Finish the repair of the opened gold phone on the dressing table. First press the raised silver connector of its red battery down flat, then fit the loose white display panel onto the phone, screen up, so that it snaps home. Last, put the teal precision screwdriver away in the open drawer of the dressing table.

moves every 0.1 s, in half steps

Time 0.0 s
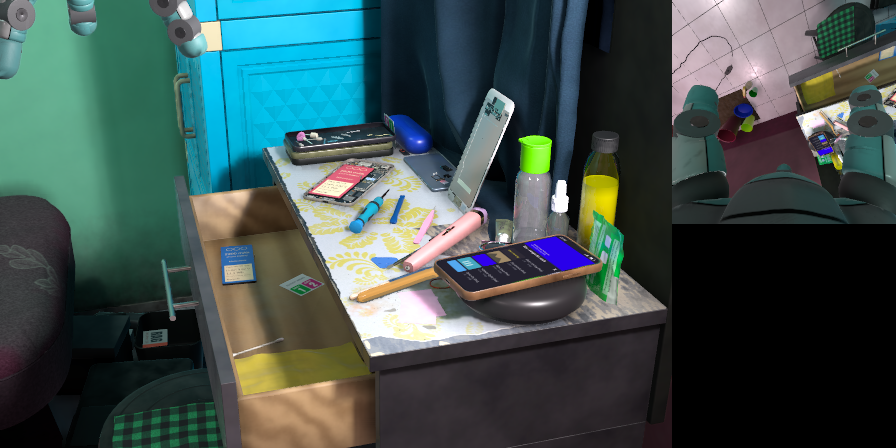C525 R448538420500600500564500577133t500420620i570540620m430540620e353457464

hold
R501506513500496500500t500504500i497498500m503498500
R502514534500490500500t500507500i494496500m506496500
R505526559500484500500t500510500i491495500m509495500
R507536580500480500500t500511499i491495499m509495499
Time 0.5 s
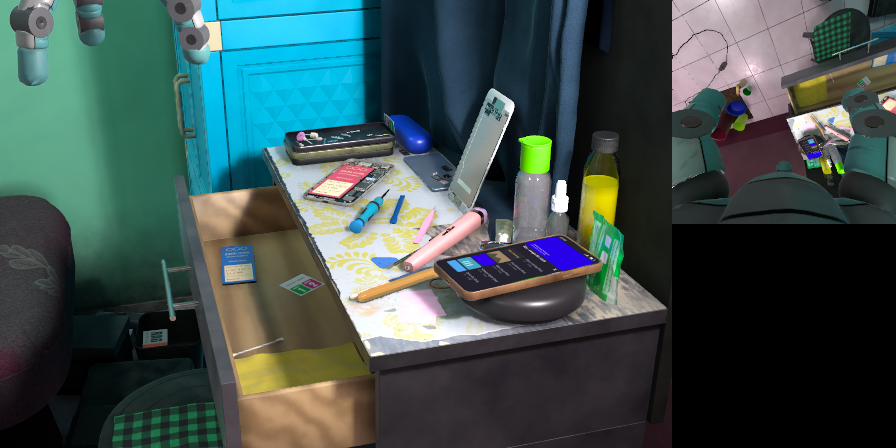C525 R449542429500600500557500582123t500428620i562536620m438536620e353457466

R509540593500476500500t500511499i491495499m509495499
R509542597500474500500t500511499i491495499m509495499
R509544597500472500500t500511500i491495500m509495500
R509544599502472499500t500511500i490494500m510494500
R509544599503474501500t500512500i489494500m511494500
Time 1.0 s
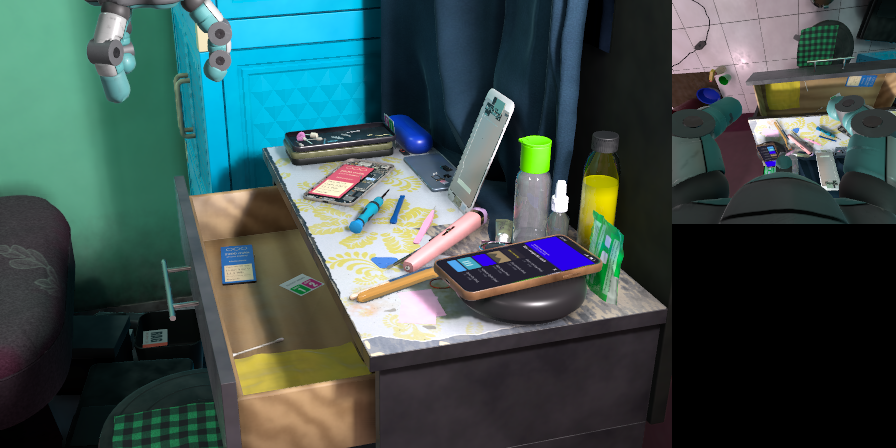C525 R452554456500600500534500594093t500444619i549529620m451529620e356457472

R509544599501474502500t500512500i490494500m510494500
R511544598500472500500t500512500i490494500m510494500
R511544598502472499500t500512500i490494500m510494500
R515542596502474499500t500512500i490494500m510494500
R519542597501472497500t500512500i489494500m511494500
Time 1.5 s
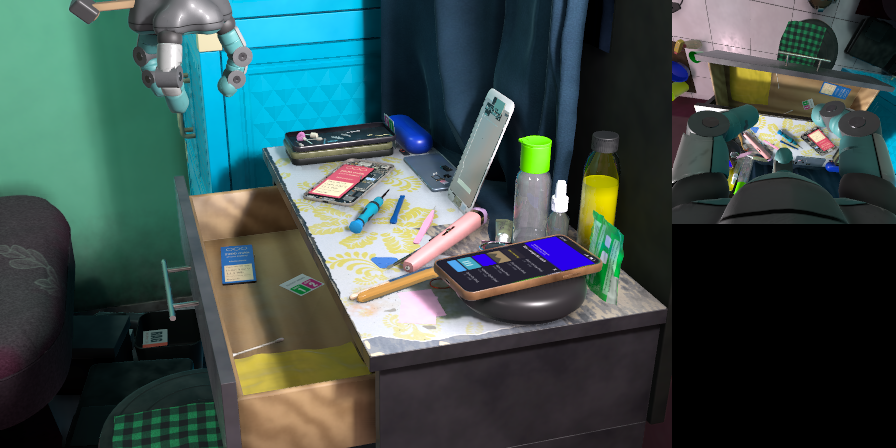C525 R456567482500600500510500600061t500461619i536521620m464521620e364460479

R527542595502472495500t500512500i489494500m511494500
R533542593502472495500t500512500i489494500m511494500
R542540589501472493500t500512500i489494500m511494500
R548538588502472490500t500512500i489494500m511494500
R556536585503472488500t500505500i488493503m512493503
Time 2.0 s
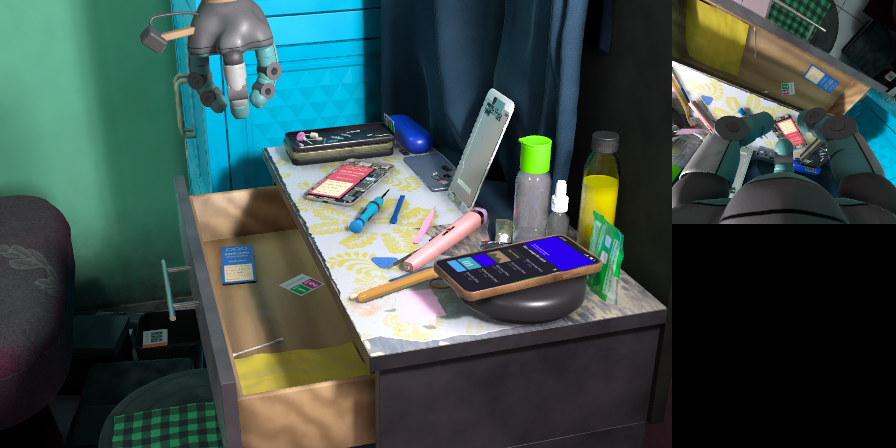C525 R468578507507600501483500599028t500478620i522513621m478513621e375468488

R562534580502472486500t500505500i493496502m507496502
R567532575502472486500t500503500i493496501m507496501
R572530573503472483500t500504498i492495495m508495495
R575528569503472483500t500508496i485492492m515492492
R574528568503474483500t500501500i499499500m501499500
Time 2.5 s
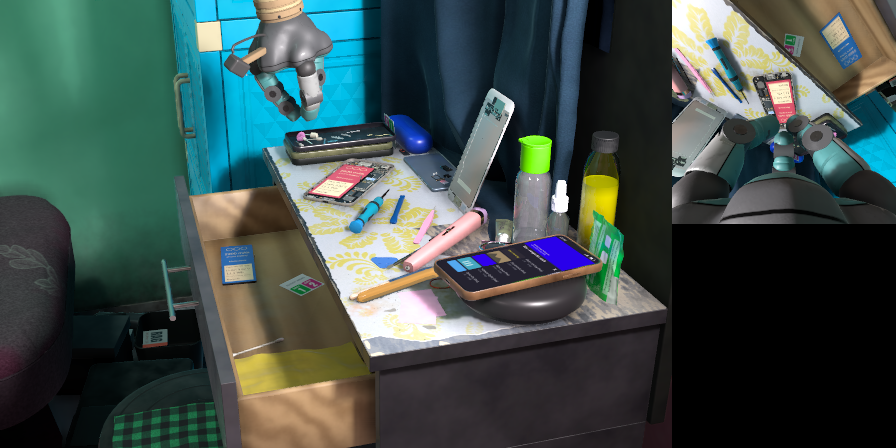C525 R487587527519598507458502591006t500485618i511506620m489506620e387480497

R568526564503476483500
R560522556504478485500
R547516542503484488500
R535510528502488490500
R520504515
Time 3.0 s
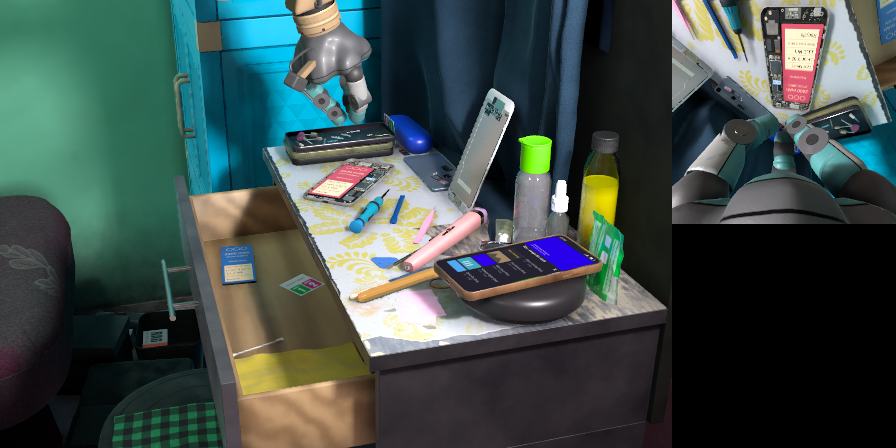C525 R499592538528595512445505583010t500483620i513507622m487507622e395492502

R509502505
hold
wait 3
R500498500
R499496498
hold
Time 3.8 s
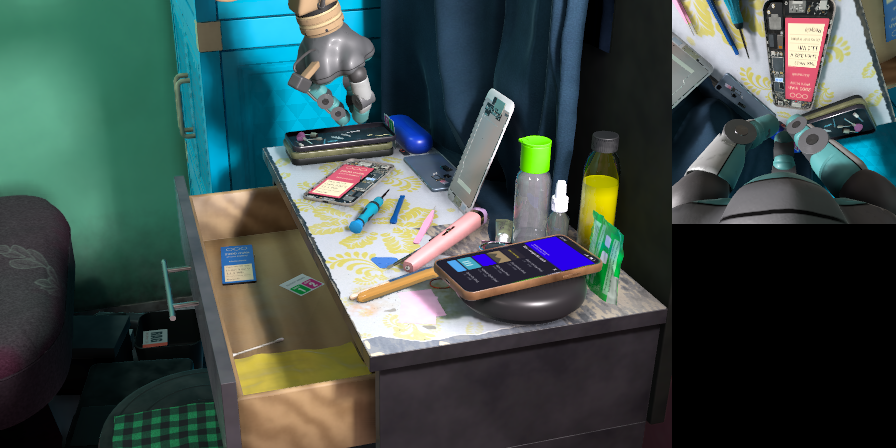C525 R501592539528595512444506583010t500483620i513507622m487507622e395493503

hold
R498502501
R496518500500498500500
R493536499
R490554498501498502500
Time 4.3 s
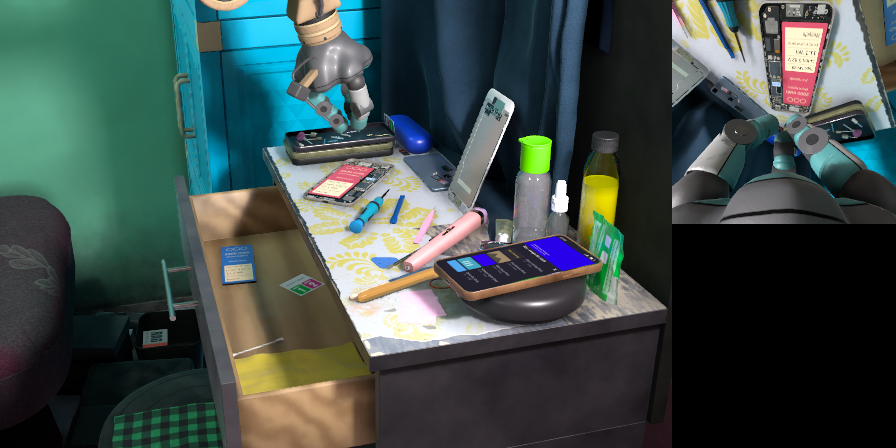C525 R500596539528595513444506582010t500483620i513507622m487507622e396494503

R486564498
R488558499501498502500
R493546499
R497536499
R500526500
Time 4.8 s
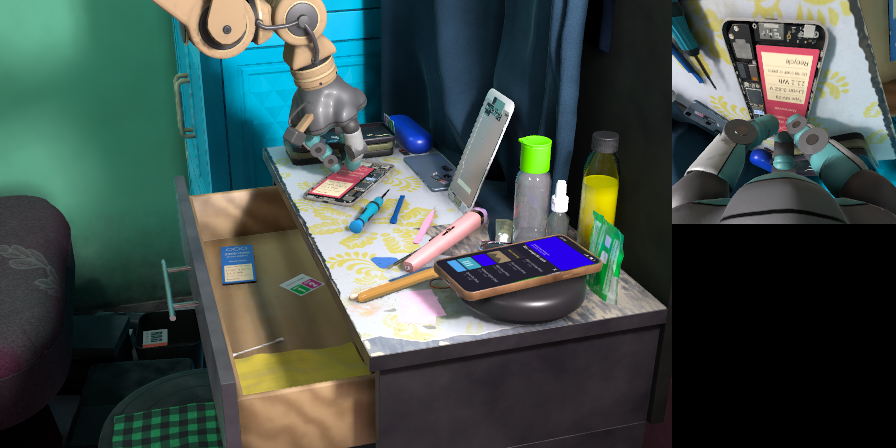C525 R497610539527595514443504582010t500483620i513507622m487507622e400502504

R500522500
R501522502t500498500i504502502
R505518502502500504500t500497500i513507501m493504500
R509514500502500505500t500501500i514508504m497502500
R512512501502500505500t500497500i516509505
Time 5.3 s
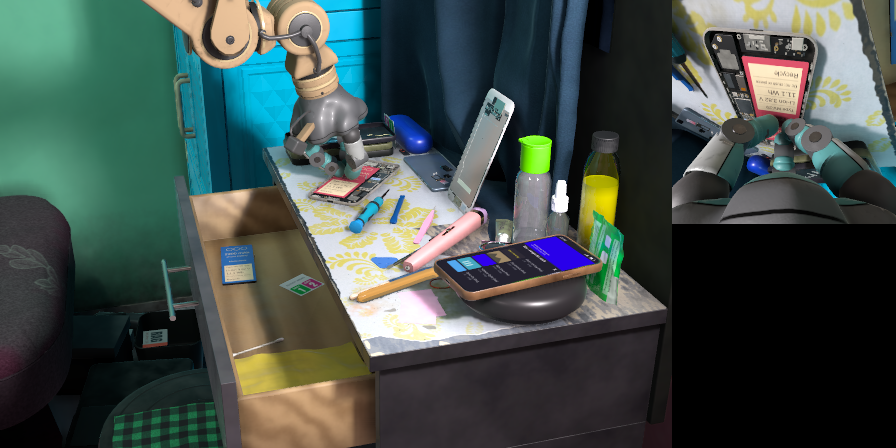C525 R497612539525596514443503582008t500482619i507504617m486508622e401504504

R512510501502500505500t500495501i518510501m496502498
R510510502504500505500t500489502i521512501m494504498
R510508502504500505500t500491503i518511502m497502498
R510506502t500486504i519511503m495503500
R509508500502500504500t500483504i519511504m493504501
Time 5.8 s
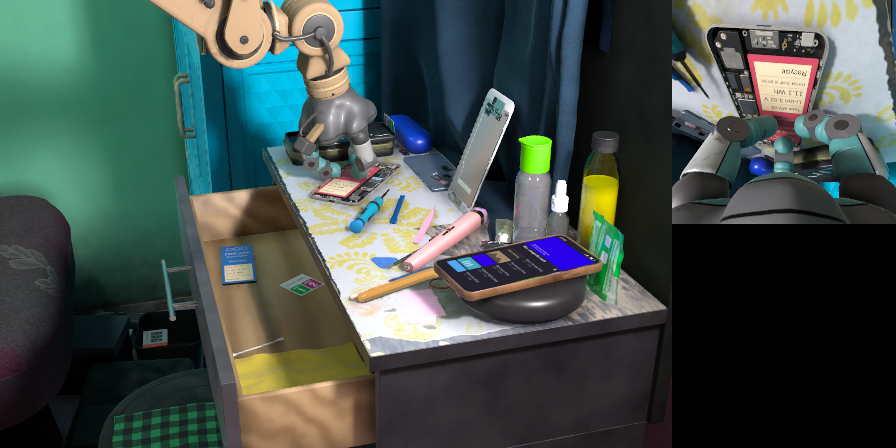C525 R500613539521596516443499582023t500480617i521512614m481511619e403507503

R506508499502500504500t500481503i519511504m493504500
R504510500502500504500t500482503i518510505
R504514500505500506500t500484504i516509506
R504518498508500512500t500487504i513507507
R505520498509500516500i501501505
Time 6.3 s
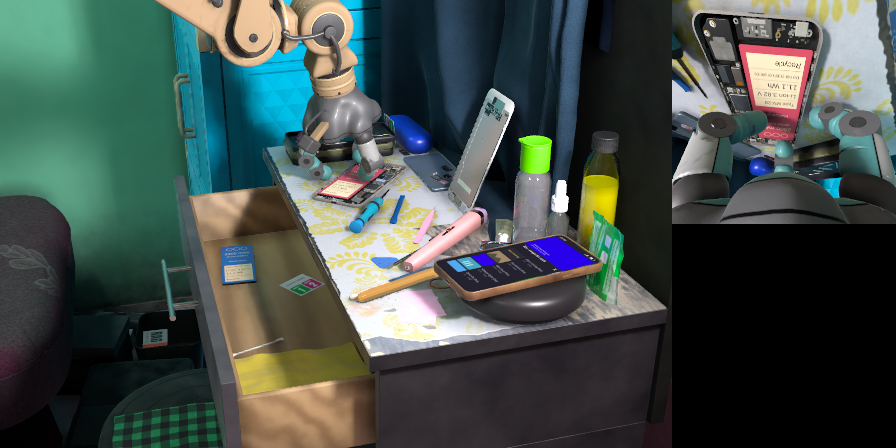C525 R500612539516597519443494582046t500469617i535520618m475514619e404510503

R505524498509500516500t500489505i496498504
Rt500489506i494496503
Ri493496501
R503522501502502499500t500489506i492495500
R503518501500502496500t500488506i493496499
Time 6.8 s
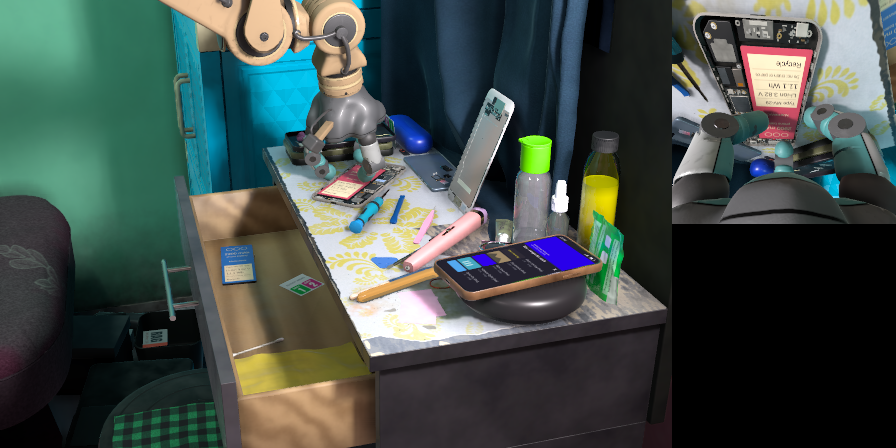C525 R501612538511597520443490582041t500471618i529517621m475515619e405511502

R501512502499500494500t500488506i494497499
R503506501500500496500t500487506
R502502499501500497500i499499499
R502500499t500490504i501500499
R500498500t500493502
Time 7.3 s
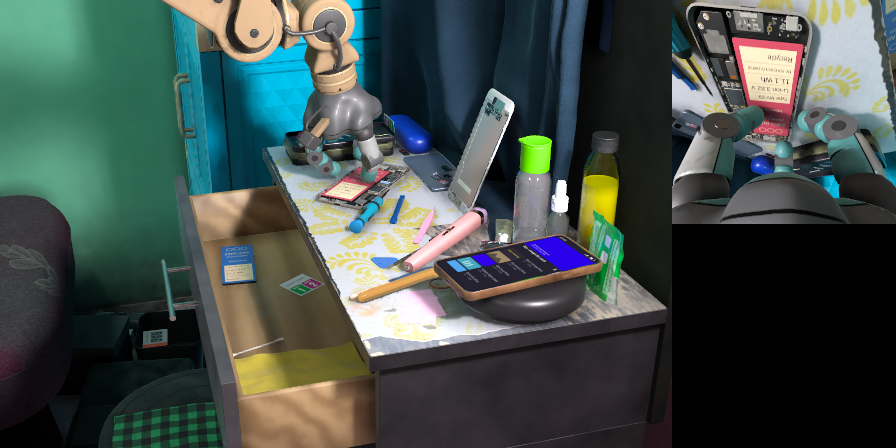C525 R500611539516597518443494582042t500464623i524514620m475515619e403508502

R502494499t500497501
R502482499t500501500
R500468500t500506498
R498458501t500508496
R498456501t500508496
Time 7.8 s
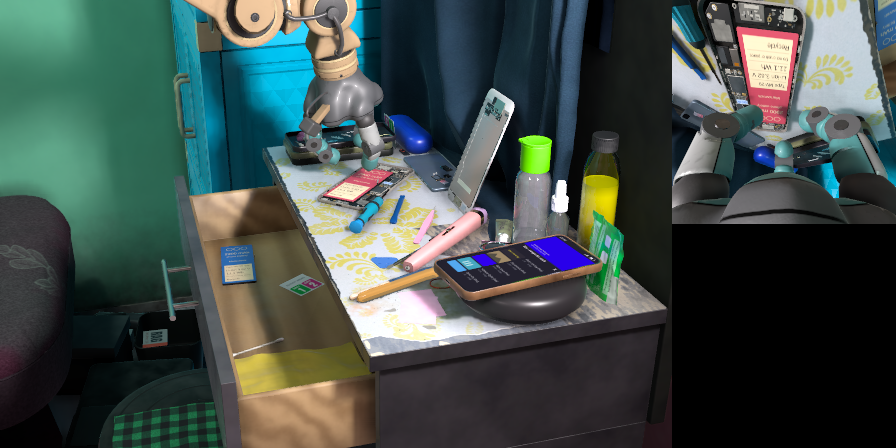C525 R501605539516597519443493582041t500465622i525515619m475515619e402504502

R500462500
R500472500
R500486500t500501500
hold
hold
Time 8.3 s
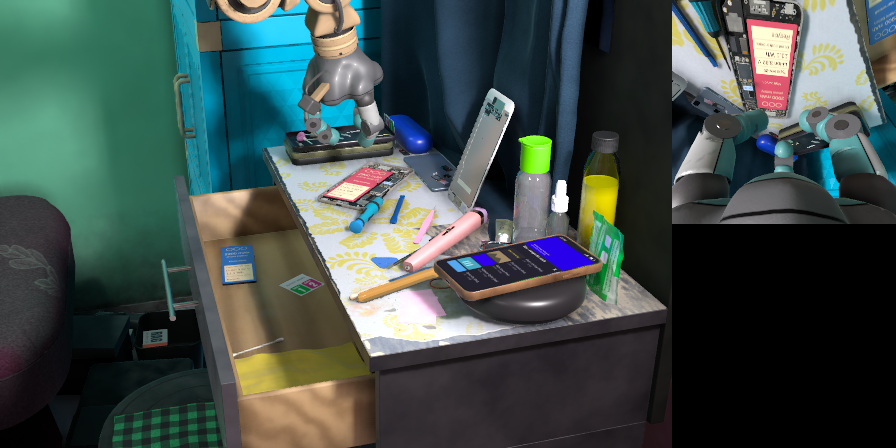C525 R501599539515597519443493582038t500470620i525515619m475515619e400501501

R502510495498504495500t500502500i499499500m501499500
R507520490495506489500t500505500i496498500m504498500
R509526487493508485500t500508500i493496500m507496500
R511528486491508484500t500511500i490494503m509495503
R508528488492508488500t500506500i493496503m509495503
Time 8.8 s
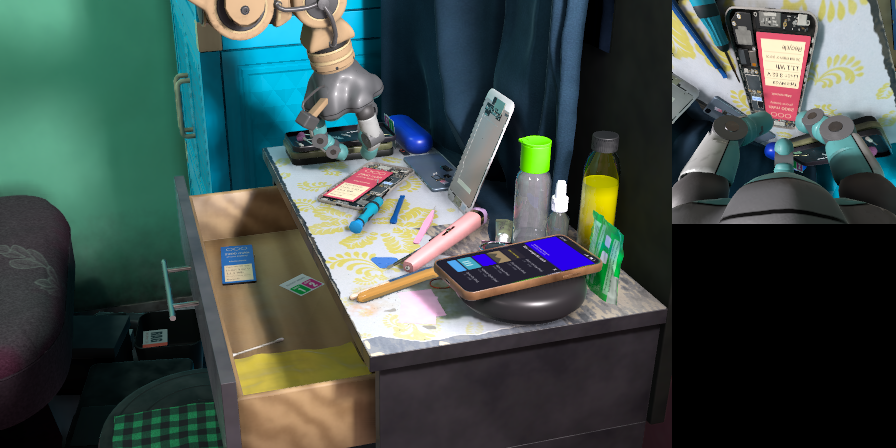C525 R503604536526596513447502585027t500477620i521512621m479512621e400502502

R505528491497506493500t500506499i494497501m506497502
R503524497498502496500t500502499i494496498m507496498
R500522500t500506496i488493494m512493493
R498520501t500501499i497498498m504498498
R497518499t500505498i492496496m506496497
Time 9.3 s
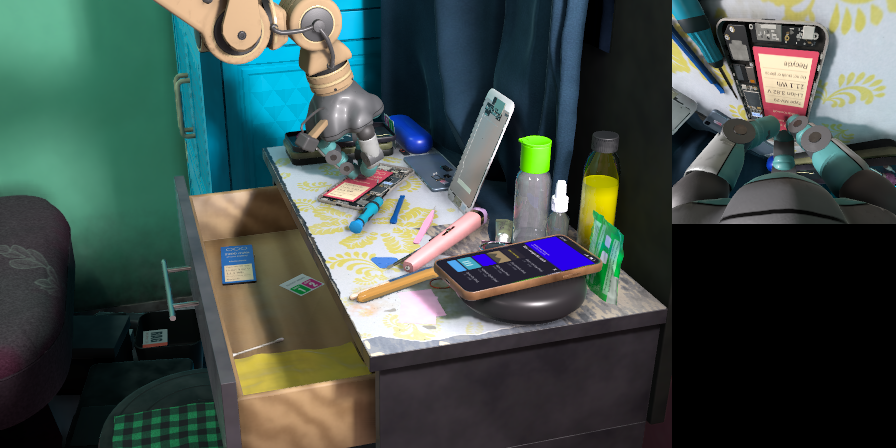C525 R503611535529595511449506586007t500484618i512507621m490506620e402506503

R494510501t500498502i503502502m494503503
R491506504i506503504
R488504508i509505505
R486502508t500499501i511506505
R487504510i512507506
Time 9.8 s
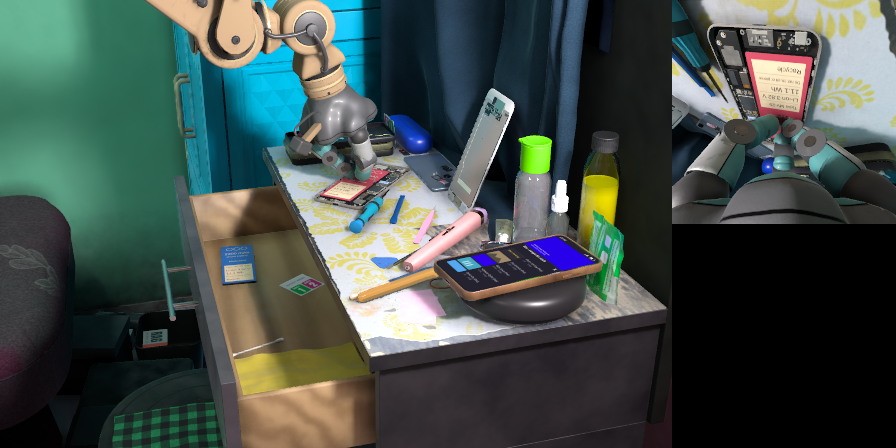C525 R501612536529595511449506586006t500483619i507504618m487508622e401505504

R487504510i514508506
R486504508i515509506
R486506508i516509506
R492512506i517510507
R498516505i518511507
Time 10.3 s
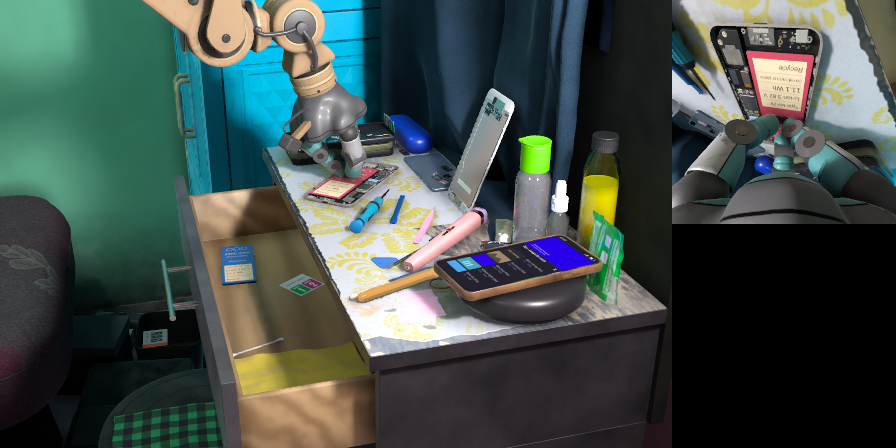C525 R498612538529595511449506586008t500483620i508504619m486508622e400503505

Ri520512507
R502514504i522513508
Ri524514508
Ri526515508
Ri527516509
R503512503503498503500t500499500i529517509m499501501
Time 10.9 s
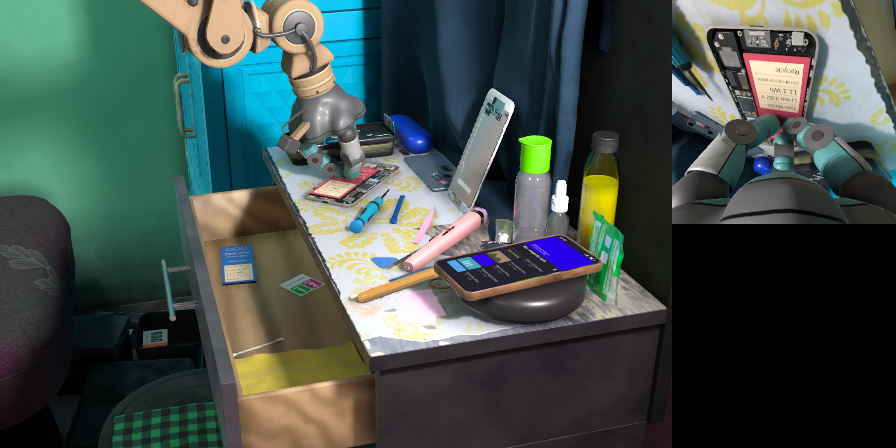C525 R498612538529595511449506586009t500483620i510506618m486508622e400503505

R505508502505496506500t500497500i530517510
R507506501506498508500t500496500i531518509m496502498
R507506501507498510500t500497500i531518510m498501498
R507508501506500508500t500496500i533519507m495503497
R507510501502500505500t500499500m496502498
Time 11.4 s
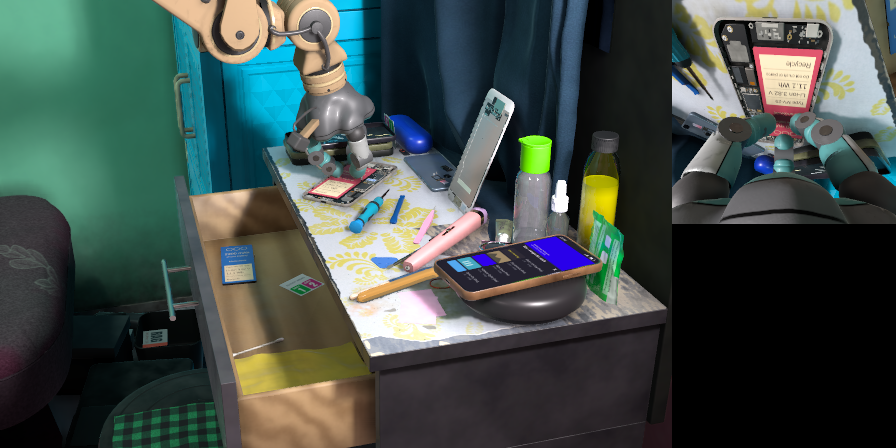C525 R499611538522596515448498585020t500479620i517510620m484510620e402505503

R505512502502500504500t500496500i533519504m494503499
R505512502502500504500t500499500i530517505m497501500
R507512501t500494501i531518503m495503500
R507512501503500501500i527516504m498501501
R507512501503500501500t500488502i529517502m495503500
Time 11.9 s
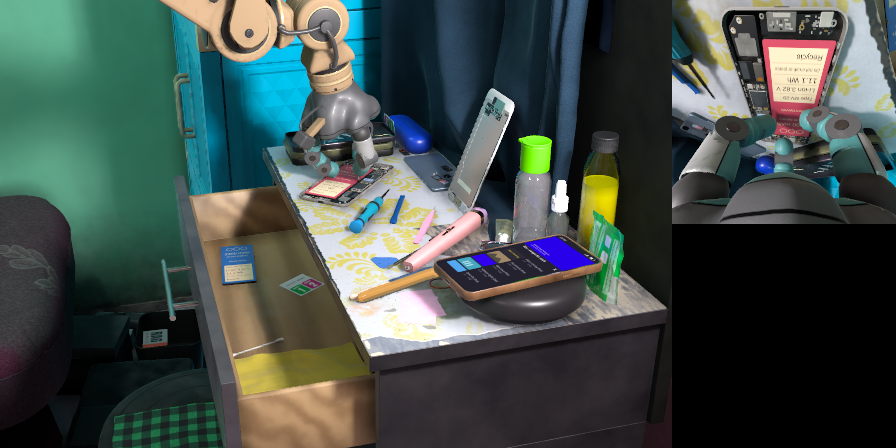C525 R501611538519597516447496585030t500480617i526515620m479512620e403507503

Rt500486503i528516502
Rt500484504m496502500
Rt500496501i523513502
Rt500502500i519511503
Rt500505499i516509503
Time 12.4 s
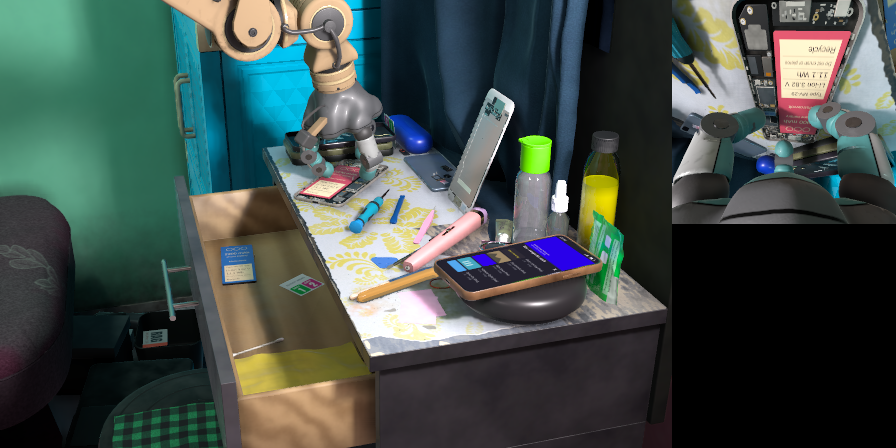C525 R501611538518597517447495585046t500468620i534520619m475515620e403508503

Ri514508504
Ri513507505
R503512501t500495500i516509504m495503500
R503508501t500491500i519511503m492504500
R503500501t500496500i515509503m496502500
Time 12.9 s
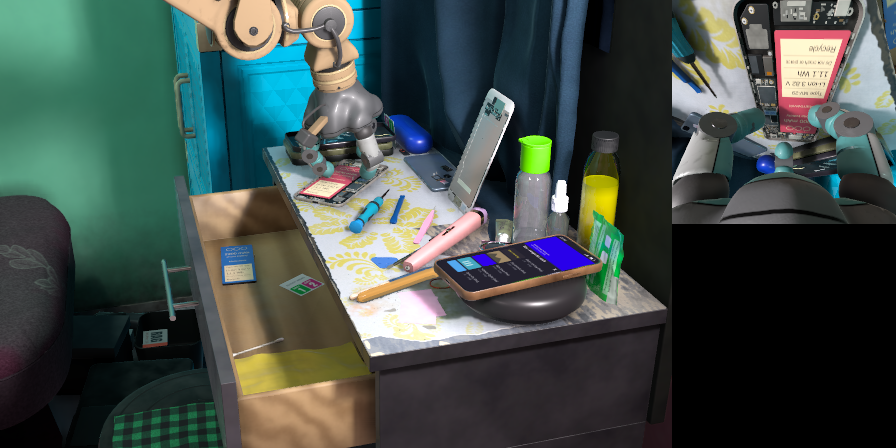C525 R501610538518597517447495585052t500465620i535520621m471517620e403508503

R501490502t500496500i517510502m495503500
R498484501501500497500t500495500i517510500m494503500
R493484503501500502500t500493500m494504500
R487486506501500506500i495497498
R481492511499498513500i487493498
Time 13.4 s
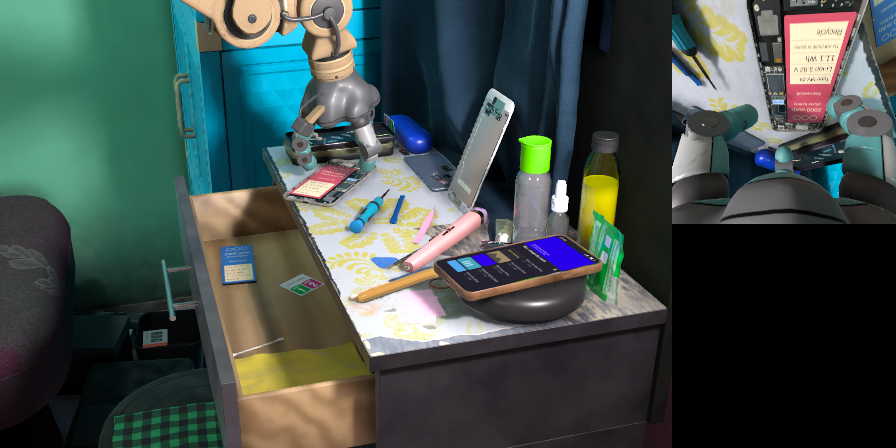C525 R499607539515597517448493585072t500458620i549528622m464521620e402505503

R477498512500498515500i486492498
R479500512500500515500
R482498508500500511500i495497499
R491498504501498506500
hold
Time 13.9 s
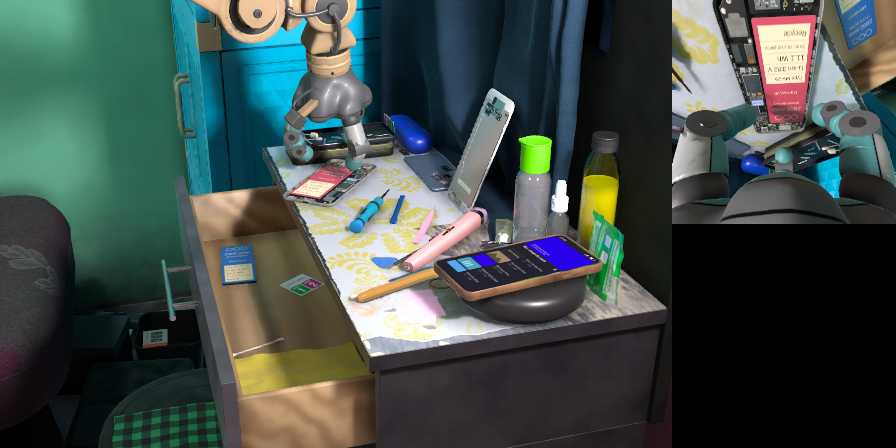C525 R495607542505598517447488584065t500458620i537522620m464521620e402506504

R500500500
hold
R496500502
R485502505
R476504506
R480506505
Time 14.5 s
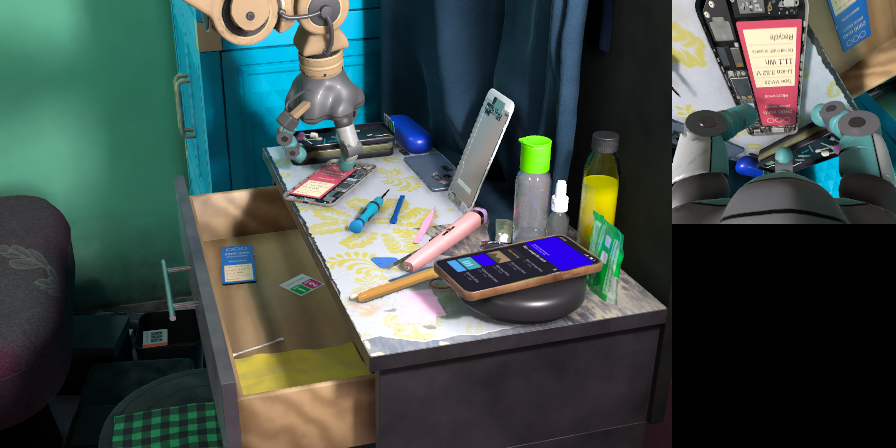C525 R492607543505598518447488584064t500458620i537521620m463521620e401505504

R488508503
R497510499
R503508497
R505508496
R504508498
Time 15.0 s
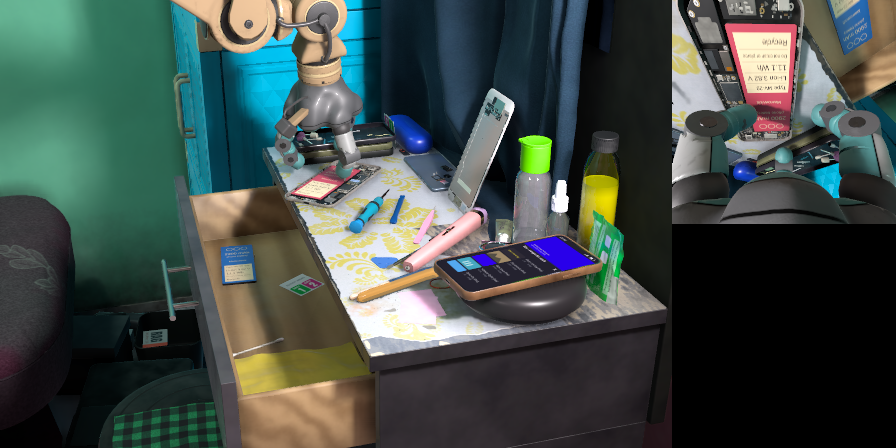C525 R492610542505598518447487584064t500458619i537521620m463521620e402506504

R504508498
R504508498
hold
hold
R499496498497502499500m501500500
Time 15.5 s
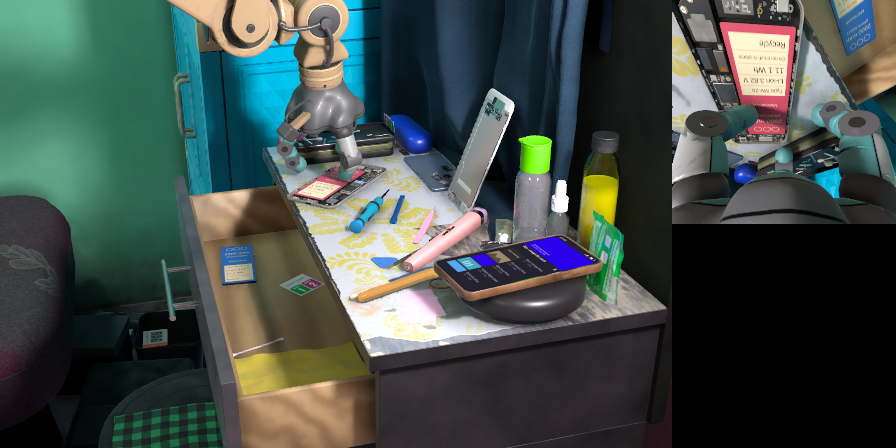C525 R492611542505598517447488584064t500458619i537521620m463521620e402507504

R500492496497502497500t500503501i496498500m504498500
R500490496497502497500t500507500i493496500m507496500
R500492496497502497500t500511500i490495500m509495500
R500494496497502497500t500512500i489494500m511494500
R499494494497502497500t500512500i489494500m511494500
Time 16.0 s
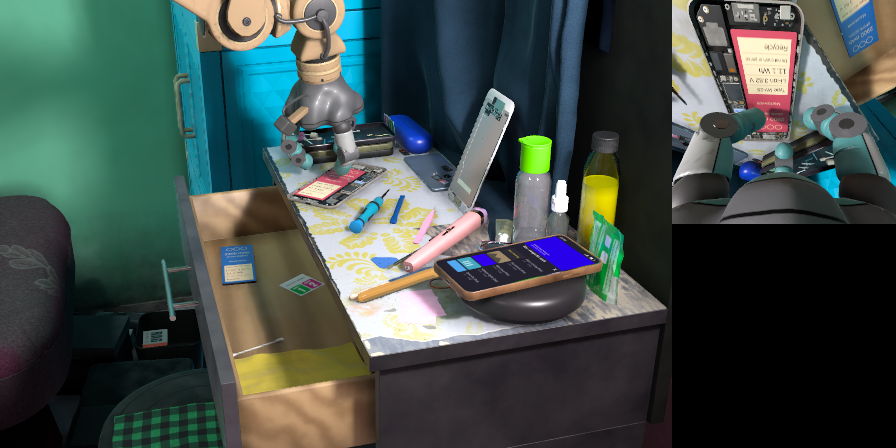C525 R492609541508599513449492586043t500469620i528516620m472516620e401505505

R499496494497502497500t500512500i489493500m511494500
R502498495497502497500t500508500i489494502m510494502
R503500497497502497500t500507496i490494494m510494494
R504502494496502495500t500502499i497498498m503498498
R504502494t500502500i497498501m503498501
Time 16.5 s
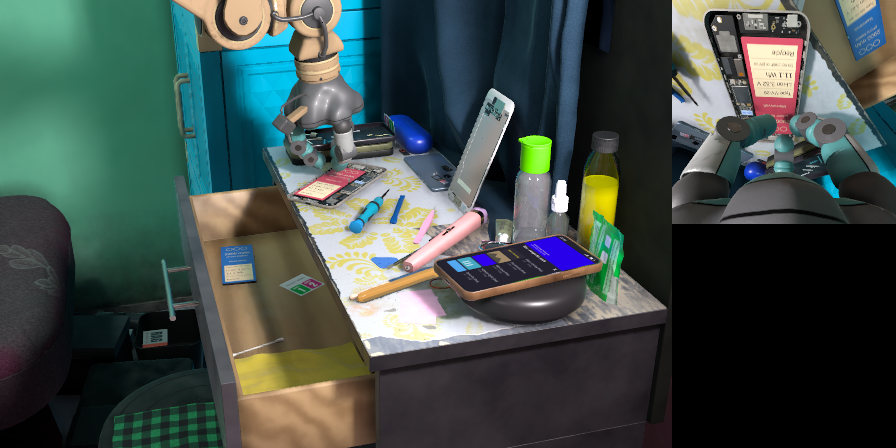C525 R493609539511599510450497587018t500480618i516509618m484509618e401504505

R502500495497502497500t500506497i490494494m509495494
R502500495497502497500t500499501i500500502m500500502
R502500495497502497500t500499500i498499500m502499500
R504502494496502495500t500505497i493496495m507496495
R502504495t500499501i502501503m498501503
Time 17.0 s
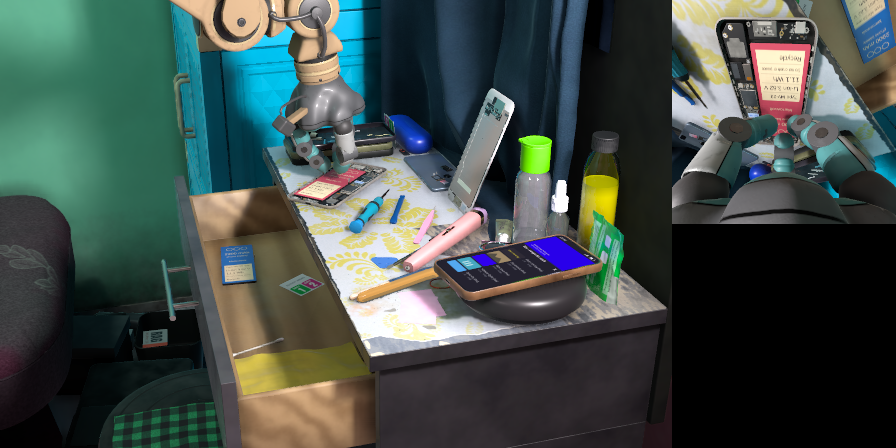C525 R494610538514599506452501588008t500483617i511506618m489506618e400504505

R501506497497500499500t500501500i498499499m502499499
R501508497t500504498i494496496m506496496
R500508500t500509493i485491488m515491488
R500508500t500498501i503502502m497502502
R500508500t500498501i500500501m500500501
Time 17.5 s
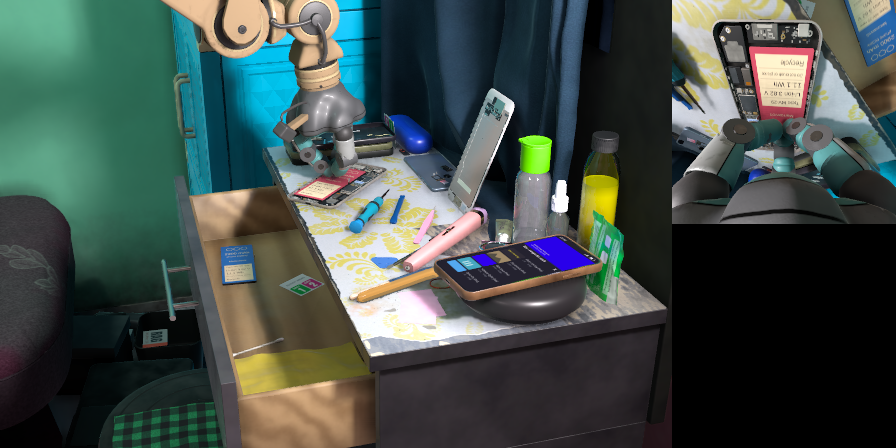C525 R494612538514599506452502588003t500486616i509505618m491505618e401505505

R500508500i500500499m500500499
Rt500503498i495497496m506497495
R500504500t500504497i495497495m507496494
Rt500504498i496497496
Rt500502499m505497496
Ri497498497
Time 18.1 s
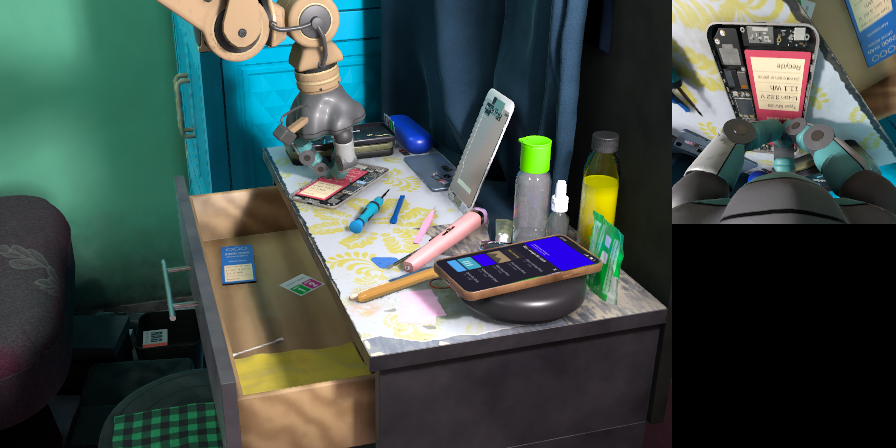C525 R494613538514599506452502588000t500487615i507504616m491505617e401506505

R504500500t500498501i501500499m501500498
R506500499501500502500t500494503i507504502m494503501
R508500499502500504500t500488504i515509503m486508502
R508500499503500503500t500492504i512507503m489506502
R509500500t500491503i515508503m489506502
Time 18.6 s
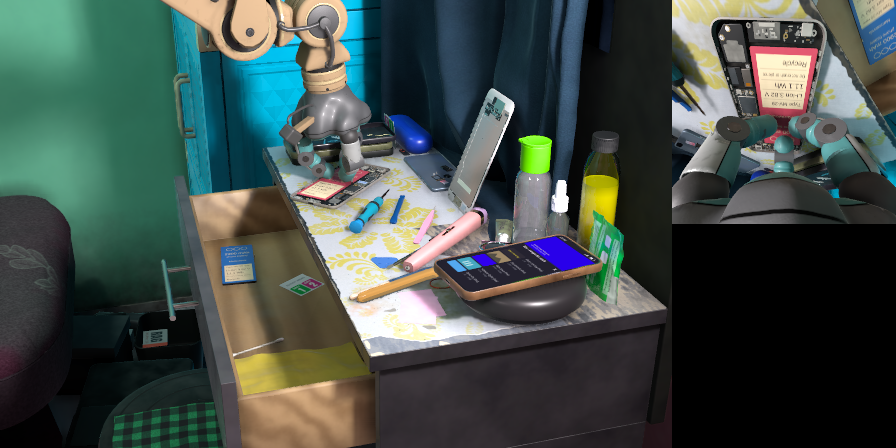C525 R496613537512599507452500588019t500480618i516509617m482510618e402508505

R509500500501500502500i511506503m495503501
R509502500t500490503i513507503m495503501
R508502499501500502500t500486502i514508503m494504501
Rt500482501i517510502m492505500
Rt500483501i516509502
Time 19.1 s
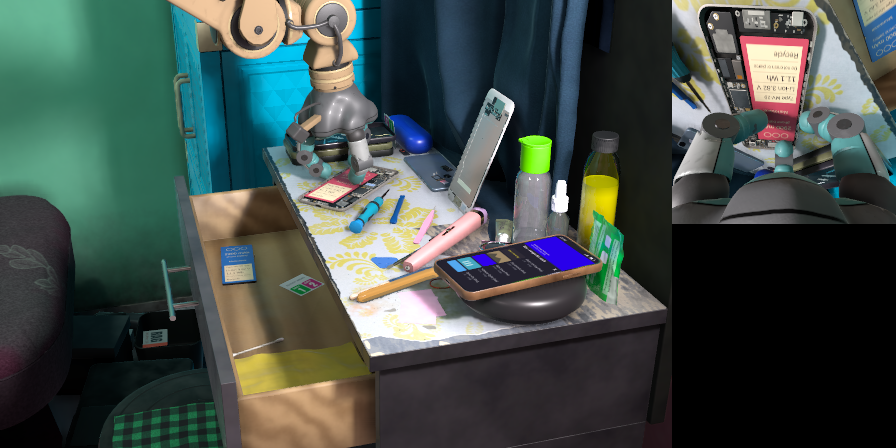C525 R498612537511599507452499588044t500467619i528516618m474515619e403510505

Rt500487501i515509503
Ri501501501
Ri495497500
Rt500498501i492495500
Rt500500501
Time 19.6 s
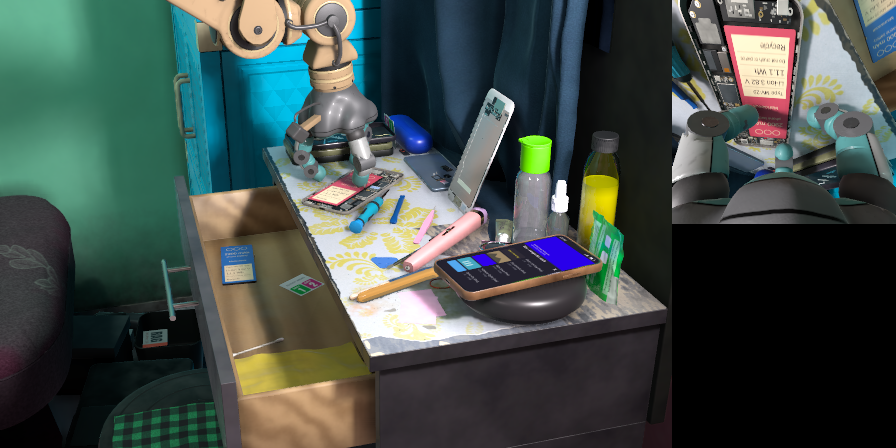C525 R498612537511599507452499588054t500459619i532518620m470517619e403509505

Rt500501501
Rt500502501
Rt500503501
Rt500504501
R499502503t500504500
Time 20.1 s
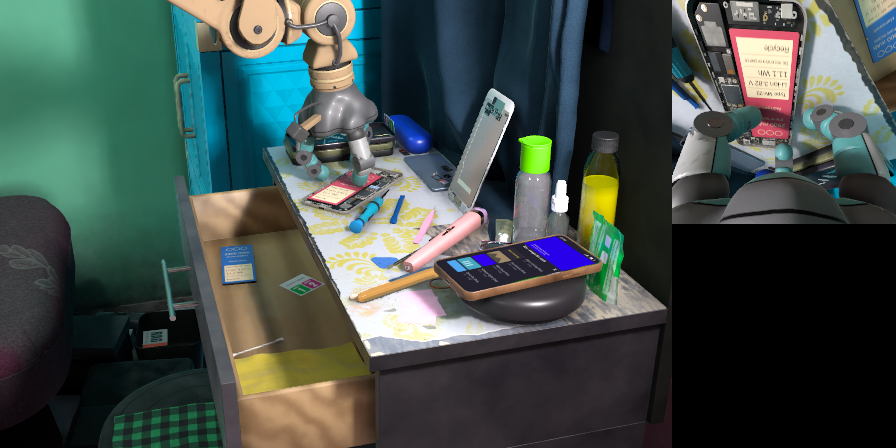C525 R498612537511599506452500588049t500463620i529517620m470517619e403509505

R499496503t500504500
R499486503t500503500
R498478501i499499500
R499482498499498498500t500504499i496498499m503498500
R501490497495494498500t500507499i495497499
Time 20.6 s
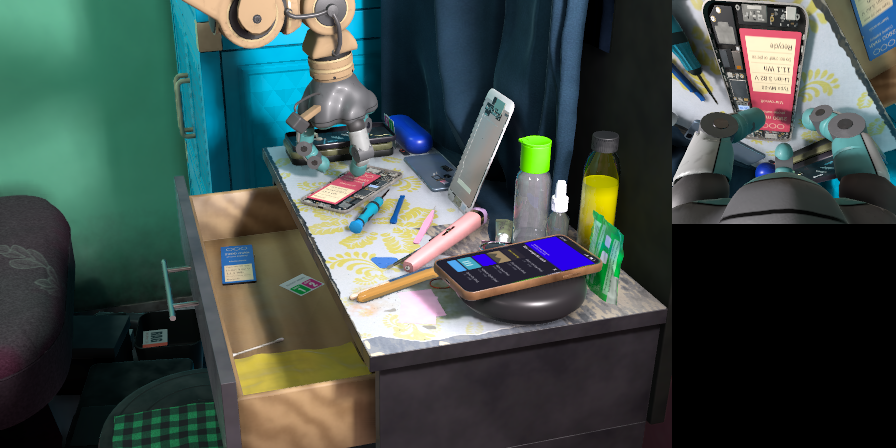C525 R498609537511599506451500587044t500468620i528516620m471517619e402507504

R500494496489488496500i495497500m504498501
R499494492486482493500t500505500i496498500m504498500
R498492490483478492500t500503500i497498500m504498500
R500494489481478493500t500501500i499500500m502499500
R500496489481480491500t500505497i493496496m507496496
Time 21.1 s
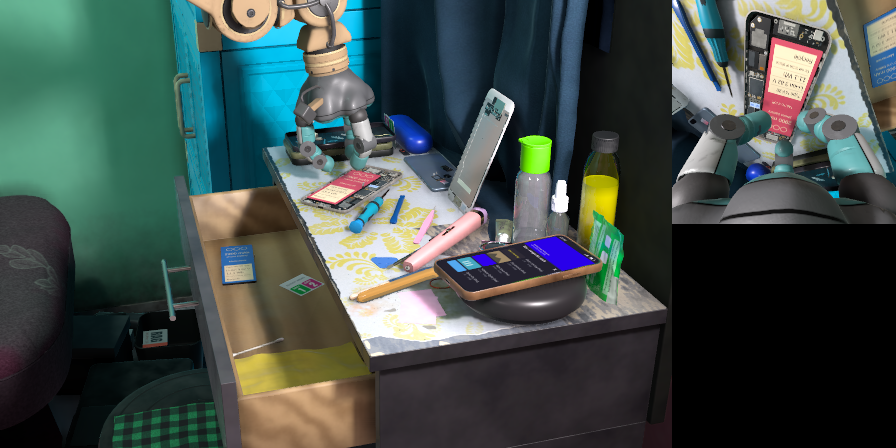C525 R498607535517598495437515576034t500474619i523513620m475514620e401505506

R500498489482480490500t500501500i499499500m501499500
R500500489483478492500t500502500i497498499m503498499
R500504489481478493500t500505498i493496496m507496496
R500504491483480492500t500511494i487492491m514492491
R499504492486484493500t500499500i501500500m499500500
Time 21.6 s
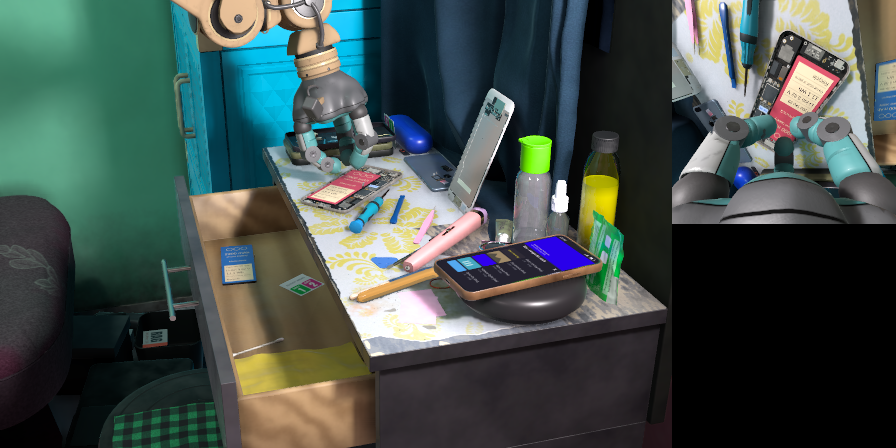C525 R498608532526595483425531559014t500482616i514508614m485509614e399504508

R499504494489488494500t500495503i506503504m495503504
R500502496491490495500
R499500498495494498500
hold
Rt500499500
hold
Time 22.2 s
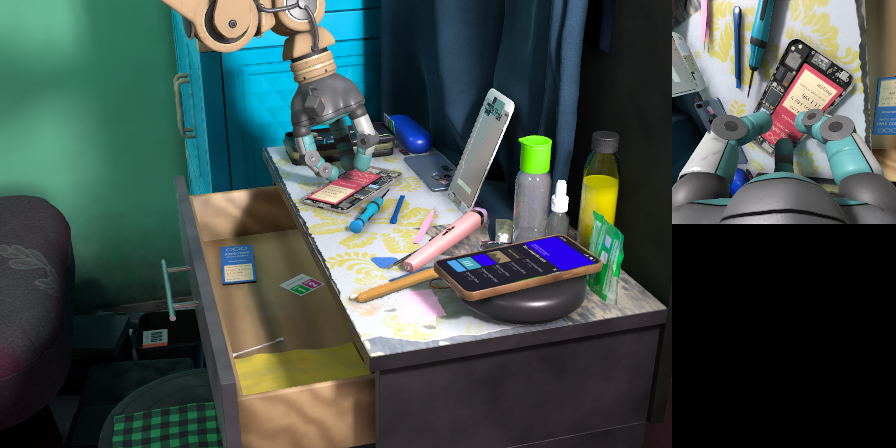C525 R498609531530593480423536553030t500475620i521512620m478513620e399504509

hold
R498504501
R499510503
R499514503
R498514501
R500512500
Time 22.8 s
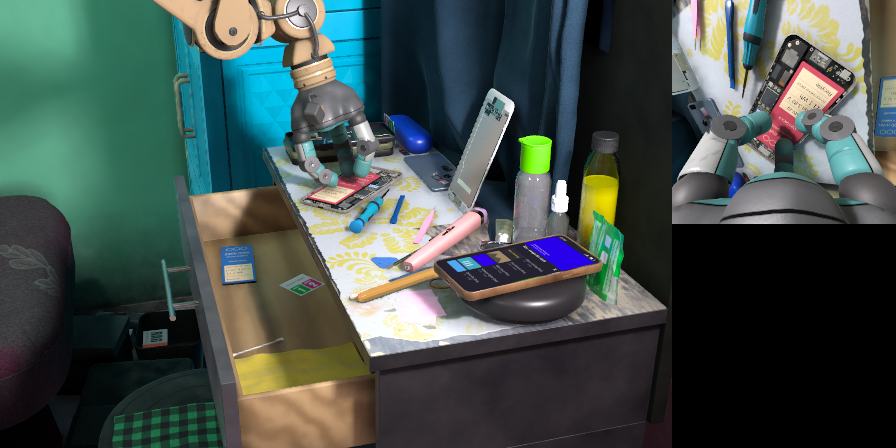C525 R498611532530593480423536553030t500475620i521512620m478513619e400505510

R500510500
R500512500
hold
Ri502501501
hold
Ri503502502m498501502
R502510499501498502500
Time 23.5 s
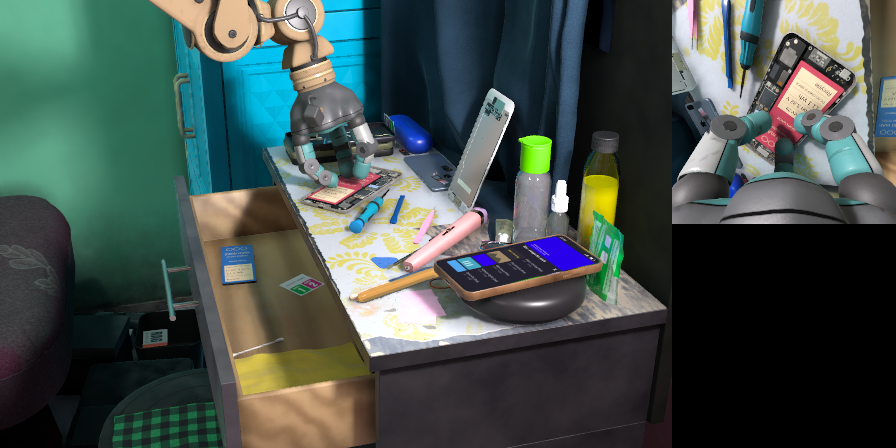C525 R498612532529593480423535553028t500475620i520512618m480512618e400506510

R504512498503498507500i504502502m497502502
R504512498508500512500
R505514496509502516500i504502503m496502503
R505514496509500516500i505503503
R505514496509500516500m496503503
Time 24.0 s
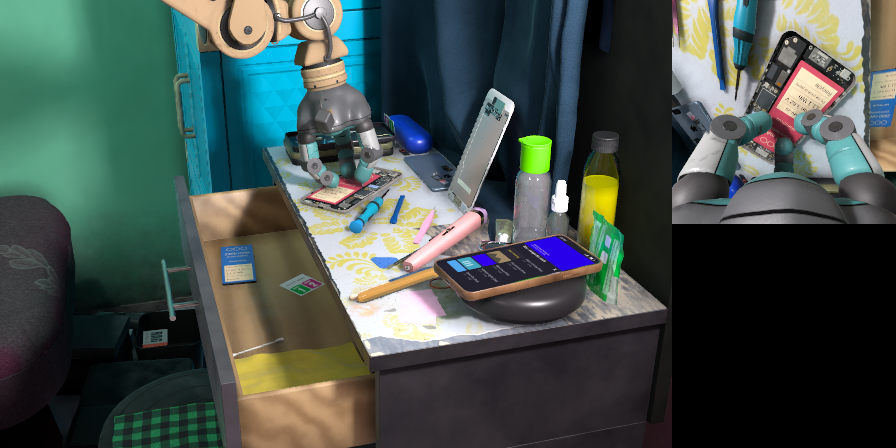C525 R498612531519597487419523554028t500475620i520512618m480512618e402508507

R505516496509500516500m495503503
R505516498509500516500
R505518498509500516500i506503503m494503503
R505518498512500517500i505503503
R504520498512500517500t500498502
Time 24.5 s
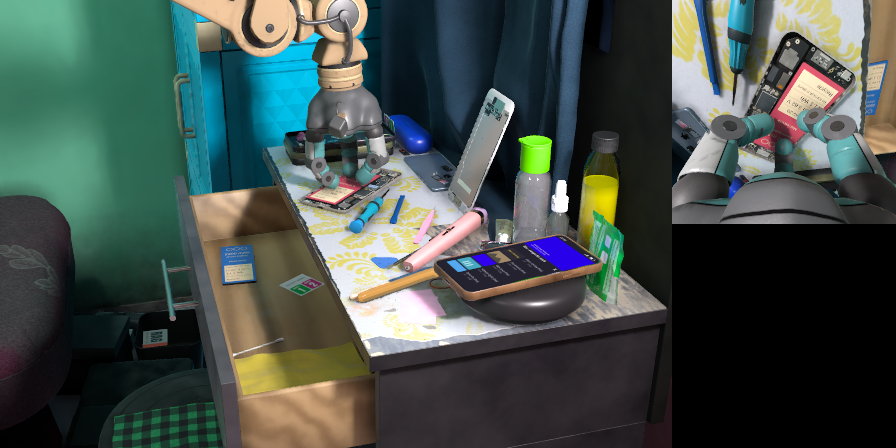C525 R499612530505600497417506556031t500477617i524514621m476514621e405513504

R502520499509500516500t500497503
R502522499508500512500t500495504i502501501
Rt500493505m499500501
Rt500491506m501500500
Rt500489506i500500499m502499499
Rt500488507i499499499
Rt500486507i498499499m503499498
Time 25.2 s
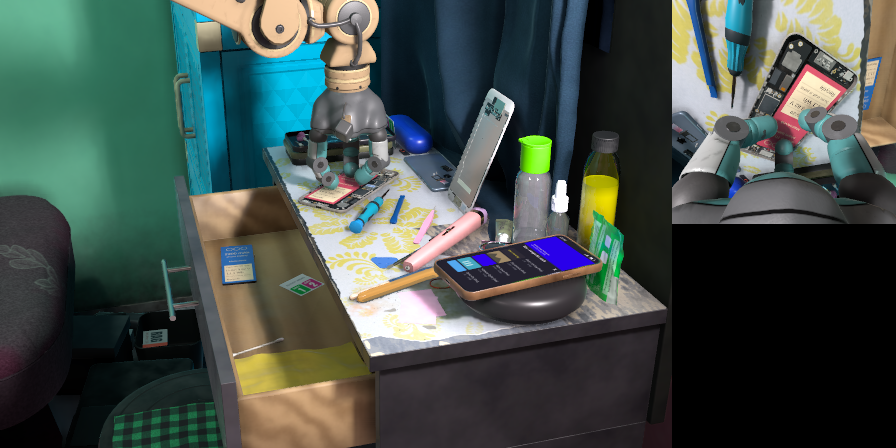C525 R500612530501600500417500556030t500481616i524514621m476514621e406516503

R500522500502500505500t500485508i498499499
R500524500504500509500t500484508i498499499
R502526499506502513500t500483508
R504528498508502512500t500482508
R505530498508500512500t500481508
